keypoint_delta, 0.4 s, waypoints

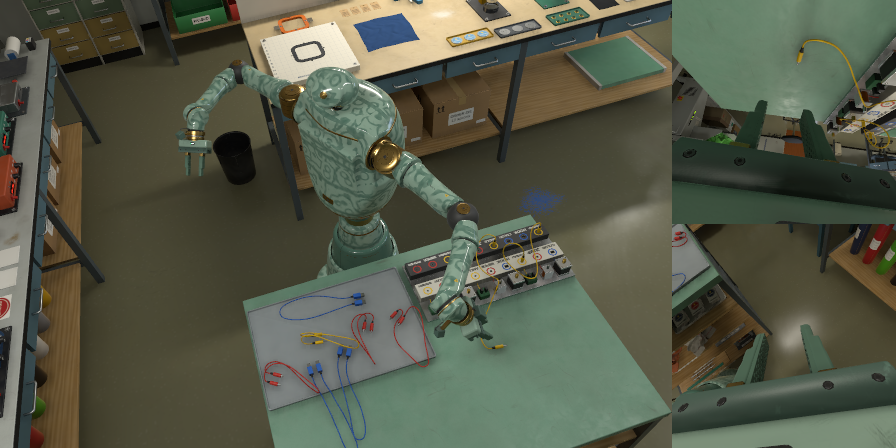R -658 1397 1452, -12 71 -69, -98 1 18, 40. L 299 1450 782, 59 81 7, -12 0 99, 41. Base. Camera 1640, -7 77 64, 100 9 0

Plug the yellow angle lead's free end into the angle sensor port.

R500500500 L523526517514486505516486506 B500500500
